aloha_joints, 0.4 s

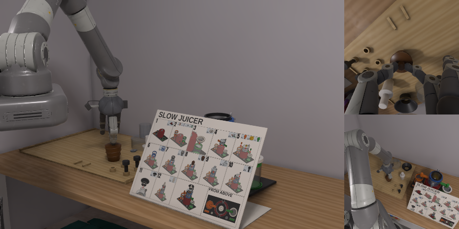R joints -71 51 -21 104 24 36 -67, 372 430 100, 0 0 -100, 7 100 0, 13, tips 0 -20 175, 30 110 169, 0 16 176, -30 109 170. Torso joints 978. Base. Camera 63 -1300 595, 30 93 -22, 95 -31 -2
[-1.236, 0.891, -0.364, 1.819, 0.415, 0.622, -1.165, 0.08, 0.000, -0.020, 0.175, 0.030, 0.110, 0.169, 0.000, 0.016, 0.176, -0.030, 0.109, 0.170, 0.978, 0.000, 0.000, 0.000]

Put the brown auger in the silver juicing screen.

[-1.256, 0.869, -0.390, 1.833, 0.421, 0.644, -1.181, 0.00, 0.000, 0.001, 0.166, 0.030, 0.108, 0.170, 0.000, -0.015, 0.161, -0.030, 0.103, 0.172, 0.979, 0.000, 0.000, 0.000]
